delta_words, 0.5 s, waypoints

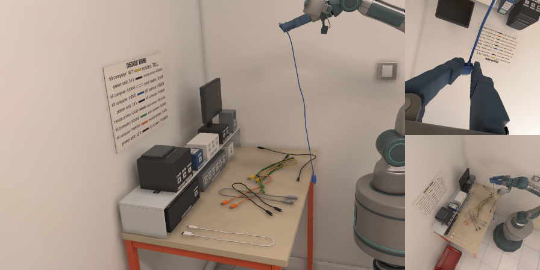R 321 93 1560, -88 34 34, -36 0 -93, 18. Base. Camera 1594, -2 31 95, 100 8 0

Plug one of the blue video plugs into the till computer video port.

R left 14 up 3 near 23 tipaway 0 close 18
